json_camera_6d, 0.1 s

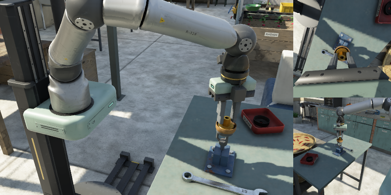R 226 58 745, 1 88 48, 98 -11 18, 29. Camera 576, -2 -88 -48
{"arm": {"position": [0.226, 0.058, 0.745], "rotation": [-0.210, -0.467, 0.859, 0.978, -0.111, 0.179], "gripper": 0.029}}

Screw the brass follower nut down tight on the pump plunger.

{"arm": {"position": [0.226, 0.058, 0.745], "rotation": [-0.628, -0.365, 0.688, 0.778, -0.309, 0.546], "gripper": 0.029}}
